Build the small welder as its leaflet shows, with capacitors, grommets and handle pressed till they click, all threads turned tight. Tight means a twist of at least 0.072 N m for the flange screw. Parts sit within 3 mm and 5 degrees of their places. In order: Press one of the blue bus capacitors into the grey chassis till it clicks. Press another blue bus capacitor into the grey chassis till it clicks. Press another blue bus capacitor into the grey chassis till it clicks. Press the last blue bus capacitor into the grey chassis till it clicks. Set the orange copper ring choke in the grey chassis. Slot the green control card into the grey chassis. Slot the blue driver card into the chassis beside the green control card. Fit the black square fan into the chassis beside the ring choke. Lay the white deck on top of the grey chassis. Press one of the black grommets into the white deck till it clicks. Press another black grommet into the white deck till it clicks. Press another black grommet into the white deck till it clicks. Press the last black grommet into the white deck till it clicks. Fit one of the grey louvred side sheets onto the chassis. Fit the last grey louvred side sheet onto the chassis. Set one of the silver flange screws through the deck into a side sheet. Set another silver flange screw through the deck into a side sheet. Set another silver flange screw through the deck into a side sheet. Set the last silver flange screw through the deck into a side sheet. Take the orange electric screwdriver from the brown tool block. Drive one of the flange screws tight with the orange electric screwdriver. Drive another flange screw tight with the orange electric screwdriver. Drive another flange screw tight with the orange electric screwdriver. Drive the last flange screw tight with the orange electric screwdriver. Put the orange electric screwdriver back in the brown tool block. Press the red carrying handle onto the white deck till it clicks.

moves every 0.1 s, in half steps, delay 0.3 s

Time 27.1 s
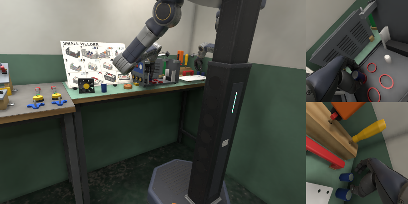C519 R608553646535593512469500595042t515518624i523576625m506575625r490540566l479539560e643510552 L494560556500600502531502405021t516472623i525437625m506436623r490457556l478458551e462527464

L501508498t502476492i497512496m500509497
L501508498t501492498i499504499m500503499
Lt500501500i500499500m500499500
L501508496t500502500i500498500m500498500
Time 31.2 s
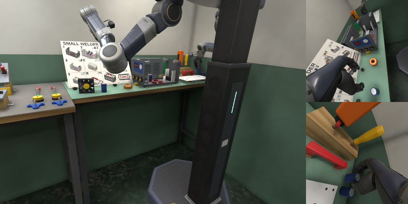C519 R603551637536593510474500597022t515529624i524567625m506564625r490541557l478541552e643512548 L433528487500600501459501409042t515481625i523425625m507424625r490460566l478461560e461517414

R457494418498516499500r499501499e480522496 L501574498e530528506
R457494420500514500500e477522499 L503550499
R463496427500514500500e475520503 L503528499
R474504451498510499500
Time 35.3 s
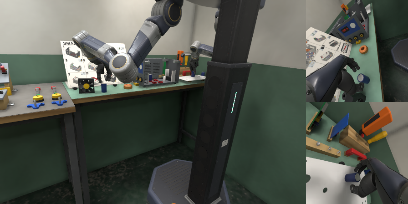C519 R586554606529596502494500600042t515518624i524575625m507575625r490541563l479540556e638524539 L430553484500600500455500411042t515481625i523425625m507424625r490460566l478461560e469525415

Rr500500502
hold
R503500499499500502500l501500501
R503496499500500511500
R504490500500500522500l501499501
R506488500498500527500
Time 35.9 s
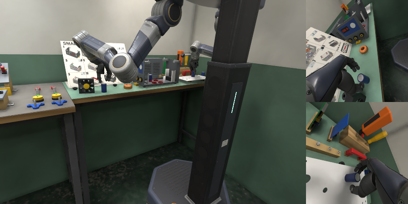C519 R586554606529596502494500600042t515518624i524575625m507575625r490540566l478540559e639524539 L430553484500600500455500411042t515481625i523425625m507424625r490460566l478461560e469525415

R506488500498500527500
R504488500499500523500
R503490499499500519500e507502481
R503494499499502513500
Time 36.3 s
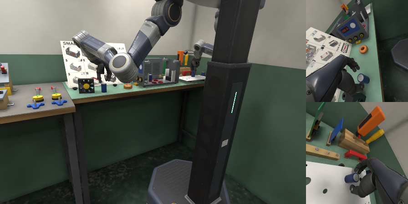C519 R586552606511599501494500600042t515518624i524575625m507575625r490540566l479539560e640526532 L430553484500600500455500411042t515481625i523425625m507424625r490460566l478461560e469525415

R503496499499500508500
hold
R503500499
hold
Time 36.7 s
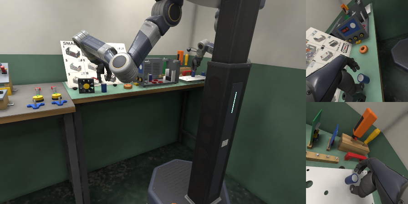C519 R586551606500600500494500600042t515518624i524575625m507575625r490540566l479539560e642527529 L430553484500600500455500411042t515481625i523425625m507424625r490460566l478461560e469525415

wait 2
R501510498
R500520496t500504500i500497500m500496500
R500516496t500505500i500496500
Rm500496500
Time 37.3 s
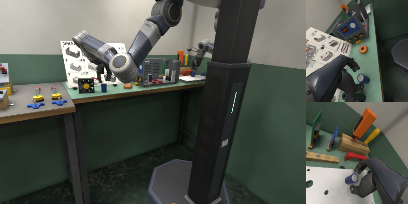C519 R586552606500600500494500600042t515518624i524575625m507575625r490540566l479539560e641527528 L430553484500600500455500411042t515481625i523425625m507424625r490460566l478461560e469525415

Rt500504500i500496500m500496500
Rt500504500i500496500m500496500
Rm500496500
Rt500504500i500496500m500496500
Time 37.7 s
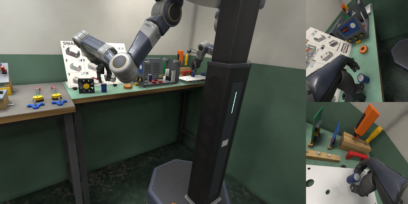C519 R586554606500600500494500600034t515522624i524571625m507571625r490540566l479539560e641528527 L430553484500600500455500411042t515481625i523425625m507424625r490460566l478461560e469525415

Rt500504500i500496500m500496500
Rt500499500i500496500m500496500
Rt500506498i499498499m500498499
Rt502520494i499493498m499493497r500500497l500500498
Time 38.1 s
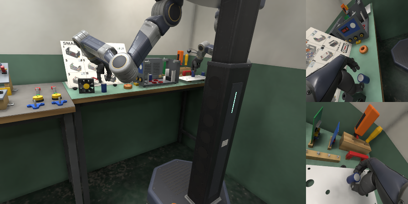C519 R586554606500600500494500600026t515526624i524567625m507566625r490540566l479539560e641528527 L430553484500600500455500411042t515481625i523425625m507424625r490460566l478461560e469525415

Rt503532488i498488496m499488494
Rt503532487i498485495m499486493r500500497l501500497
Rt503531488i498483495m499485494r500500497l501501497
R501496498r500500497
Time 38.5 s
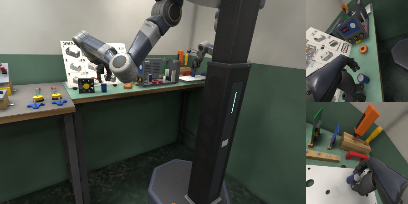C519 R586554606500600500494500600023t515528624i524566625m506565625r490540565l479539559e641528527 L430553484500600500455500411042t515481625i523425625m507424625r490460566l478461560e469525415

R503482499m500485494r500500497l500500498
R503462499r500500497l500500498
R503438499
R501418498r500501497l500501498e515464549
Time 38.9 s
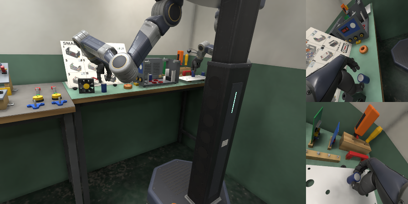C519 R586553606500600500494500600022t515529624i524566625m505564625r490540561l479540555e641528528 L430553484500600500455500411042t515481625i523425625m507424625r490460566l478461560e469525415

R499404497e517452561
R495398496e510448566
R479402487500494500500r500501499l500501498e500448569
R458412475500488500500e490450569
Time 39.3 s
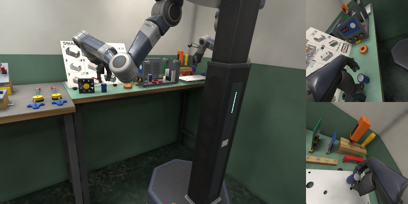C519 R586536606500600500494500600022t515529624i525566625m507565625r490541558l479540553e644521538 L430553484500600500455500411042t515481625i523425625m507424625r490460566l478461560e469525415

R437436464500482500500e477460564
R419460455500476500500i497484494r499501499e464472557
R412478452500474500500e455480553
R411486449500474500500e459470553
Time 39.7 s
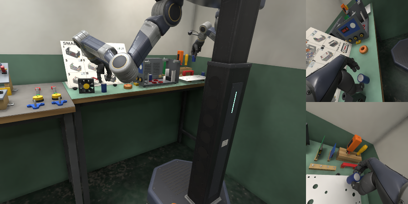C519 R577517601500600500486500599022t515529624i525566625m507565625r490541557l478541551e642510552 L430553484500600500455500411042t515481625i523425625m507424625r490460566l478461560e469525415

R411490449500474500500e461458553
R411490449500474500500e448464550
R409490448499474502500e432476546
R409490448499474502500e425480541
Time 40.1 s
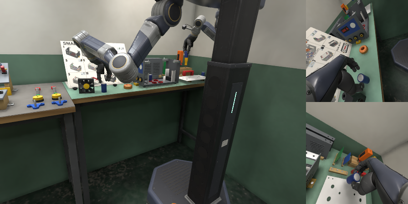C519 R559513591500600500469500595022t515529624i524565625m507565625r490542556l478541551e632503564 L430553484500600500455500411042t515481625i523425625m507424625r490460566l478461560e469525415

R411490449499474502500t505531487r500501500e419480535
R410488451500474500500e416480531
R410490451500474500500e415480524
R411496449499474502500e419486515
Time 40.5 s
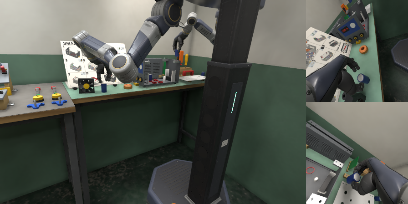C519 R538511580500600500450500587022t515529624i524565625m507565625r490542556l478541551e616498574 L430553484500600500455500411042t515481625i523425625m507424625r490460566l478461560e469525415

R414516451499476502500e429498506
R423538456499478502500e442510498
R444566467499482502500
R466588478501488503500
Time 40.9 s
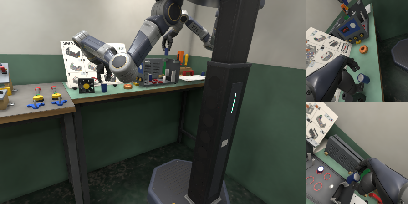C519 R515512568500600500432500574022t516529624i524566625m507565625r490543556l478541551e598495578 L429553484500600500455500411042t515481625i523425625m507424625r490460566l478461560e470525415

R487600490
R499602497
R503598499500500500500
R504588500
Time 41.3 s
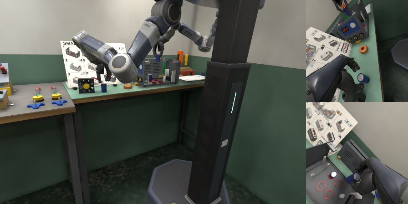C519 R506527563500600500426500567022t516529624i524566625m507565625r490543556l478541551e595504574 L429553484500600500455500411042t515481625i523425625m507424625r490460566l478461560e469525415

R504568500
R503548499 L503498499
R503528499
R504516500
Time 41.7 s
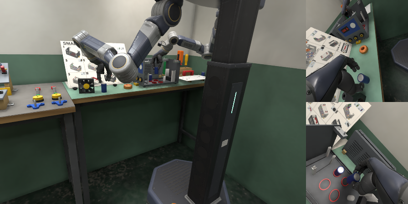C519 R506549563500600500426500567022t516529624i524566625m507565625r490543556l478541551e600514568 L429553484500600500455500411042t515481625i523425625m507424625r490460566l478461560e469525415

R503508499
R503504499
hold
hold
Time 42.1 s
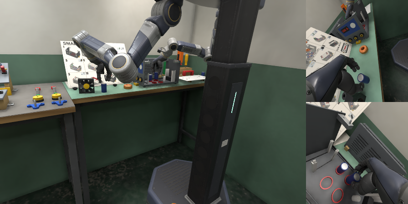C519 R506554563500600500426500567022t516529624i524566625m507565625r490543556l478541551e601516566 L430553484500600500455500411042t515481625i523425625m507424625r490460566l478461560e469525415

hold
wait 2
R502498501500500504500
R501500503
R502502501500500504500
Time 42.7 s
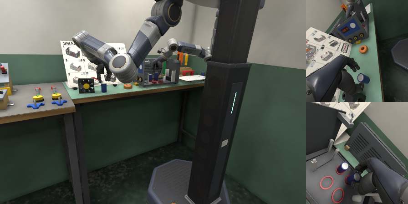C519 R506554563500600500426500567022t516529624i524566625m507565625r490543556l478541551e601516566 L430553484500600500455500411042t515481625i523425625m507424625r490460566l478461560e469525415

R502502501501500503500
R503502499
R503504499
R503506499
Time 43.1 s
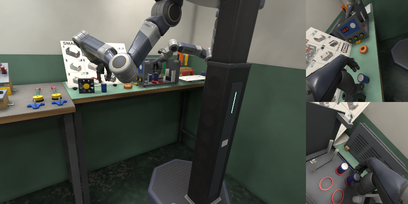C519 R506555563497600500426498567022t516529624i524566625m507565625r490543556l478541551e602517565 L430553484500600500455500411042t515481625i523425625m507424625r490460566l478461560e469525415

R504506501t504530488i497483494m499485493
R504508500
R504512500
R504516501
